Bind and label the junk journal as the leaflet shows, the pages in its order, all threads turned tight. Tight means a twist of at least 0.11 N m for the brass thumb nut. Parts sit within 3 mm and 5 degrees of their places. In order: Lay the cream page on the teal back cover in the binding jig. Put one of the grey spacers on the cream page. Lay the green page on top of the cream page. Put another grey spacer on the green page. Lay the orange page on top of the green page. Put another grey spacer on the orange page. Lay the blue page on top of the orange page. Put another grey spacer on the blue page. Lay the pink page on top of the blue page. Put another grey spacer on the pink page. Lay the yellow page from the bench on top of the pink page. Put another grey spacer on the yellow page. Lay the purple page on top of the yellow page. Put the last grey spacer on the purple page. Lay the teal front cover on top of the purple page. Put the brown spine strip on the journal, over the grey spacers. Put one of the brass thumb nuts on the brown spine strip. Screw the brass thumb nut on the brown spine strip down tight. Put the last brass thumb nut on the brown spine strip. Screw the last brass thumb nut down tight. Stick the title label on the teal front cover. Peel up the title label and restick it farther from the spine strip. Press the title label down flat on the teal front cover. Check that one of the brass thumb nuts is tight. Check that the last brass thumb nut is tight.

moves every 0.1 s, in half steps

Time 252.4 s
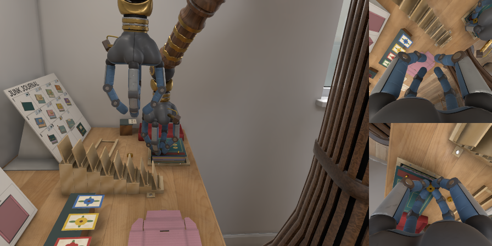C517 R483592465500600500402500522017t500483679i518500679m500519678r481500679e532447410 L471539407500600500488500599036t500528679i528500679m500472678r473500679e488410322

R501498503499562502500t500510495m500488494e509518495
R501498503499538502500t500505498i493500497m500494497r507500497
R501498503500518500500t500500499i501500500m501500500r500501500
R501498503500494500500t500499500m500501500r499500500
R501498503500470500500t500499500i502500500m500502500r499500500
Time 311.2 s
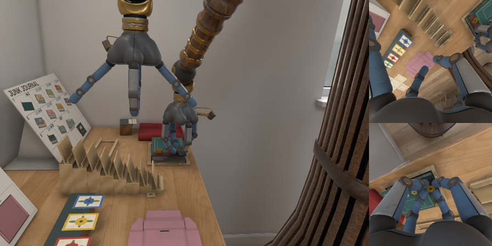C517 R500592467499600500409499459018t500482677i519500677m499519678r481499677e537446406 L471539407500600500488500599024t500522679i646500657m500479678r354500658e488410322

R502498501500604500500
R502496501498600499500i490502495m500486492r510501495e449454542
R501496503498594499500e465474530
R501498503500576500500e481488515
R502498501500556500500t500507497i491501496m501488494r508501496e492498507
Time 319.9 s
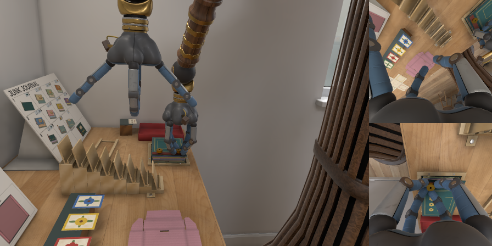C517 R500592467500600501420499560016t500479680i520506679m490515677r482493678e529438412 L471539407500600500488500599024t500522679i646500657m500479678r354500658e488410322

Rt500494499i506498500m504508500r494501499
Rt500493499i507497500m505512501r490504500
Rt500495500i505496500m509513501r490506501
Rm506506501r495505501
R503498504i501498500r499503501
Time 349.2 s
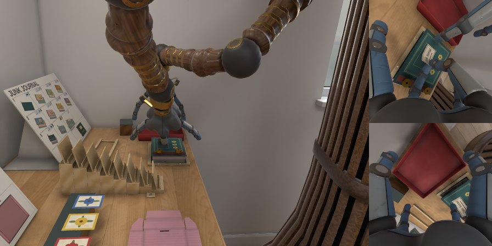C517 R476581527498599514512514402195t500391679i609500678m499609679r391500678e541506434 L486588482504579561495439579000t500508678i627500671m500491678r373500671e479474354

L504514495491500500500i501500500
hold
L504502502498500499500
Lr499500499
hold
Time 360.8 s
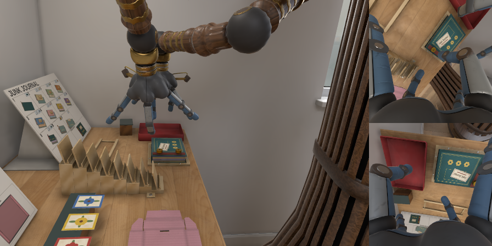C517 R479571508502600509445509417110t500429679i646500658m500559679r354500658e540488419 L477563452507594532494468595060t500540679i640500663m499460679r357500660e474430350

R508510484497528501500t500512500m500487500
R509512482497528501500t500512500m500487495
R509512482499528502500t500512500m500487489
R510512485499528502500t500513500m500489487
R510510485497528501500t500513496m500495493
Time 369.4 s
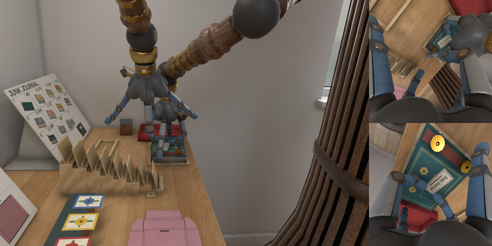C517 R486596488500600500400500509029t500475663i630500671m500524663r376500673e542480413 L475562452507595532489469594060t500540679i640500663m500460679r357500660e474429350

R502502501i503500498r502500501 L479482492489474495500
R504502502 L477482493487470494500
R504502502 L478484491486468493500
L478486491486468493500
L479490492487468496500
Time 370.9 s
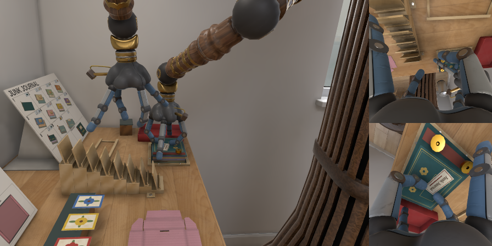C517 R486597488500600500400500509029t500475663i632500669m500524663r378500674e542480413 L461559445507599507427500568059t500540679i640500663m500461679r357500660e472423360

L502498501500500500500
hold
hold
Li505500496
Lt500510503i500501500m500490503r501500501
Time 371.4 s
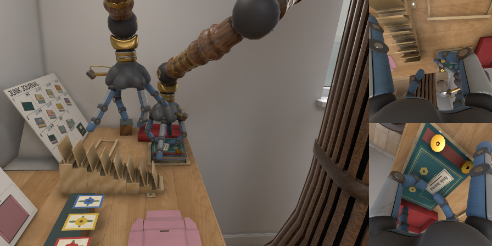C517 R486597488500600500400500509029t500475663i632500669m500524663r378500674e542480413 L461559445507599508427500568059t500540679i641500662m500461679r357500660e472423360

L504498502t500529506i494500505m500470505r508500506
Lt500550504i477500514m500454505r524500515
Lt500550500i472500515m500450500r530500517
Lt500537495m500460495r523500511
Lt500521495i489500504m500473494r513500505
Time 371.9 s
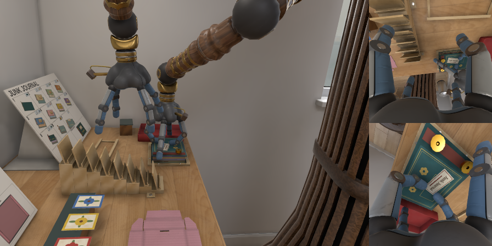C517 R486597488500600500400500509029t500475663i632500669m500524663r378500674e542480413 L461559445507599508427500568176t500599683i614500678m500404683r385500677e472423360

Lt500510496i496500501
Lt500505498m500494498
Lt500504499
L497502505t500501499
L488512512t500499500
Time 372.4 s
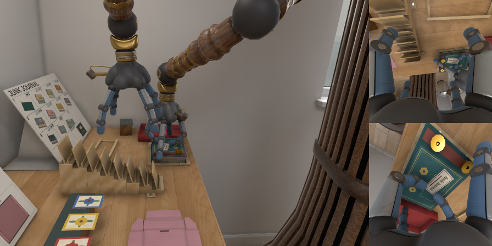C517 R486597488500600500400500509029t500475663i632500669m500524663r378500674e542480413 L461559445507599508427500568195t500611679i610500679m500391679r390500679e472423360

L473528523
L456546536
L441558547
L436564549
L455568542
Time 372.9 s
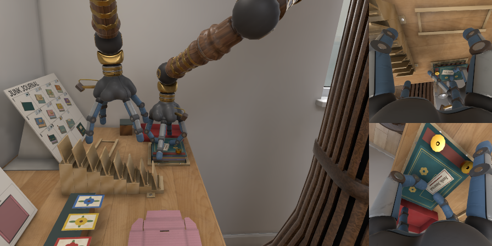C517 R486597488500600500400500509029t500475663i632500669m500524663r378500674e542480413 L449570453508599507427501568195t500610679i610500679m500390679r390500679e470439371

L498574532
L538572518e506560521
L564558502e506552496
L566544497e505538489
L547538503
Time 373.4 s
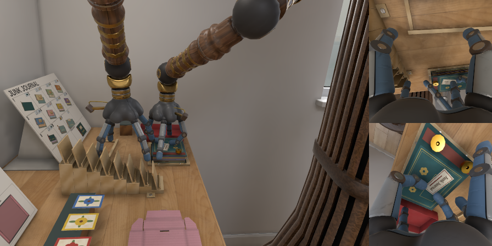C517 R486597488500600500400500509029t500475663i632500669m500524663r378500674e542480413 L454588458508599507427501568195t500610679i610500679m500390679r390500679e472453375

L529534510
L515526510
L508522506
L504516502
L503510499
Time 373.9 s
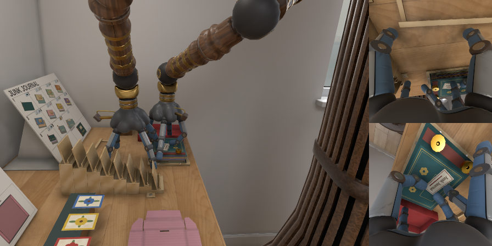C517 R486597488500600500400500509029t500476663i632500669m500524663r378500674e542480413 L459597460508599508427500568195t500610679i610500679m500390679r390500678e472458378

hold
hold
Lr502500501
hold
hold
Rt500504497m501493496 Lr503500502
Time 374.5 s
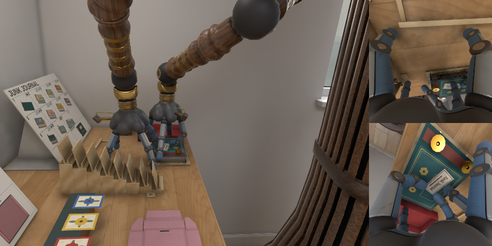C517 R486597488500600500400500509029t500475663i632500669m500524663r378500674e542480413 L459597460508599509427500568195t500610679i610500679m500390679r389500678e473459377

Rt500507495m501489493 L504502502496500505500e503514508
Rt500509494i499500500m501486491r502500501 L504504502493500505500e505518503
Ri498500501r504500502
Rr505500502 L504506502493500505500r504501502e503510512
Ri501500499r505500502 L504506502492500507500
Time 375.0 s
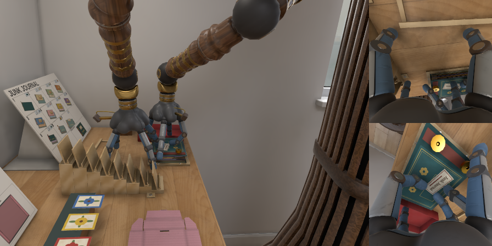C517 R486597488500600500400500509029t500476663i628500672m499524663r380500675e542480413 L459597460508599508427500568195t500610679i610500679m500390679r388500678e473462375

L504506502492500507500r505501502
L505508503492500507500
Lr506501502
L504510500489500508500
hold
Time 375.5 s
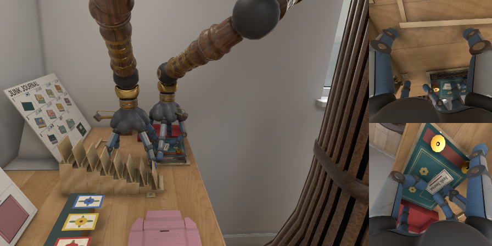C517 R486597488500600500400500509029t500476663i627500672m499524663r383500676e542480413 L459597460507600507427500568195t500610679i610500679m500390679r388500678e473461375

Lr507501502
L504510500492500507500
hold
Lr508501503
hold
Lr508502504
R502498501 Lr509502504
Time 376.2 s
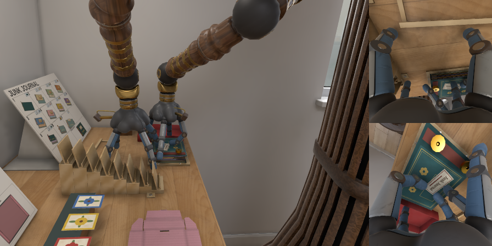C517 R486597488500600500400500509029t500476663i627500672m499524663r383500676e542480413 L459597460507600507427500568195t500610679i610500679m500390679r388500678e473461375

R502496501
R502494501 L504510502
R500494500 Lr510501504
R500494500
Rt500504499i504500497m500493497r501500501
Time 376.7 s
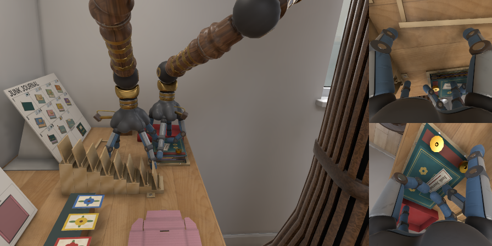C517 R486596488500600500400500509007t500484657i624500674m500511655r383500676e542479413 L459597460507599508427500569195t500610679i610500679m500390679r389500678e473462375

Lr510502504
R503498504t500502501m500497501r501500501 Lr511502504
Rt500503500m500497500
Rt500503500m500497500
Rt500503499m500497499 L502498501500500500500r511502504
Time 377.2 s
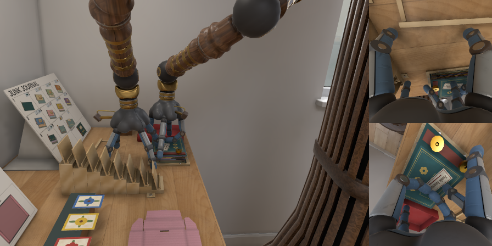C517 R486596488500600500400500509000t500488658i623500675m500507655r384500677e542479413 L460597460508599508427500569195t500610679i610500679m500390679r391500679e473462375

Rt500503499m500497499
Rm500497499
Rt500503500 Lr504500501
Rm500497499 Lr502500501
Ri505500497m500497499r501500500 L502502501r501499500
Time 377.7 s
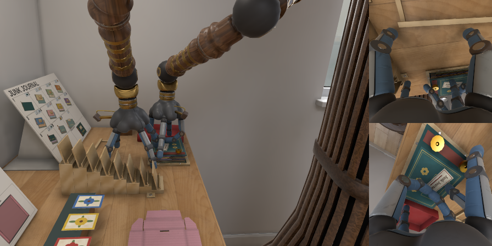C517 R486596488500600500400500509000t500490658i623500674m500506656r384500677e542479413 L460596460508599509427500569195t500609679i610500679m500390679r396501681e473462374

Rt500500502i501500500m500501503r507500503 Lr500499500
Rt500497503i503500498m500505505r504500502 Lr499499499
Rt500498502i506500496m500504504r495500498 Lr498499499
Rt500500501i509500494m500501502r487500494 Lr498499499
Rt500504498i506500496m500494497r486500493 Lr498499500
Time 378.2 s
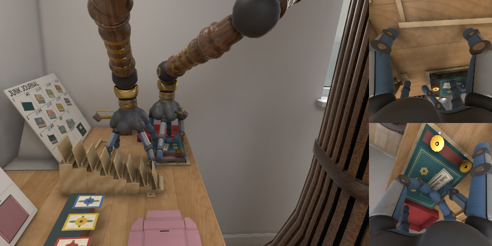C517 R486596488500600500400500509002t500488661i630500671m500510661r382500676e542479413 L459596460508599509427500569195t500609679i610500679m500390679r393500680e473462374

Rt500507495i502500498m500489492r494500497 Lr498499500
Rt500501502i514500488m500500503r477500484 Lr498499500
Rt500502503m500500504 Lr498499499
hold
Rt500502500m500501500 Lr498500499
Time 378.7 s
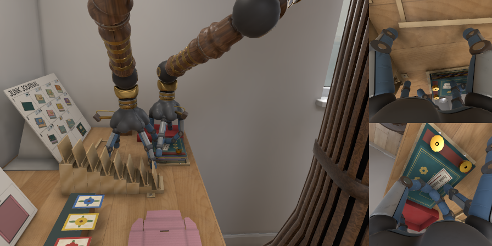C517 R486596488500600500400500509000t500491664i645500658m500508663r355500659e542479413 L459597460508599509427500569195t500610679i610500679m500390679r391500679e473462374

R503498504t500498500m500504500
R505498509500502500500t500489499m500514500 Lr498500499
R505498509t500480500m500518501
Rt500483499m500520500 Lr498499499
Rt500487500 Lr498499500
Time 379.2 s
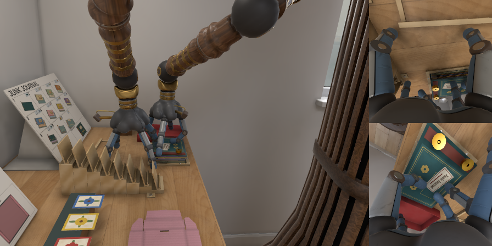C517 R486595489500600500400500509036t500472663i646500657m500528663r355500658e541479413 L459597460507599508427500569195t500610679i610500679m500390679r390500678e473462375

hold
hold
hold
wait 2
R504502502
R504506502
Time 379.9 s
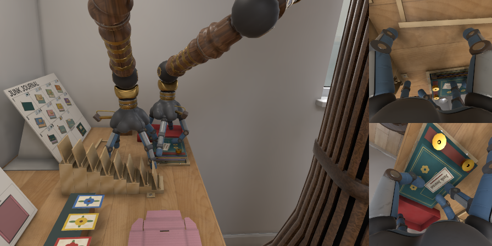C517 R486596489500600500400500509045t500467663i646500657m500532663r355500658e541479413 L459597460507599508427500568195t500610679i610500679m500390679r389500679e473462375

R502508501 Lr500499500
R502508501
R502508501
R502508501
R504508502 Lr501500500
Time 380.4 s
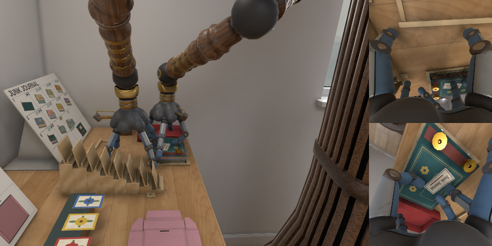C517 R486597489500600500400500509045t500468662i646500657m500532662r355500658e541480414 L459597460507599508427500568195t500610679i610500679m500390679r390500679e473462375

R504508502m499501501
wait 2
Rt500502501m500498501
Rt500503501m500496501
hold
Rt500504501m500496501
Rt500504501m500496501
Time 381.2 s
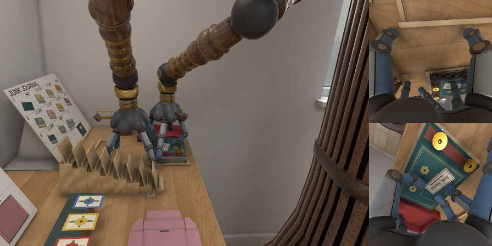C517 R486598489500600500400500509037t500471662i646500657m500528662r355500658e541480414 L459597460507599508427500568195t500610679i610500679m500390679r390500679e473462375

hold
Rt500503501m500496501
Rt500503501
Rt500498501m500496501
Rt500499500i500500501m500499500 Lr501499501
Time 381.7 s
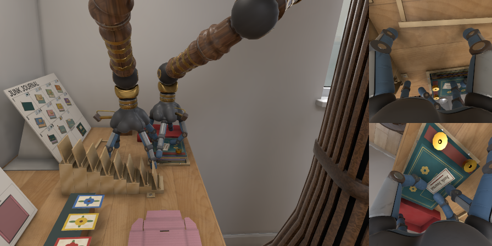C517 R486597489500600500400500509030t500474662i646500657m500524662r355500658e541480414 L459597460507599508427500568195t500610679i610500679m500390679r390500679e473462375

Rt500505497i497500503m500491495r502500502
Rt500511494i493500506m500485490r506500505 Lr502499501
Rt500514492i492500506m500481487r510500508
Ri492500506
Ri492500506r508500506
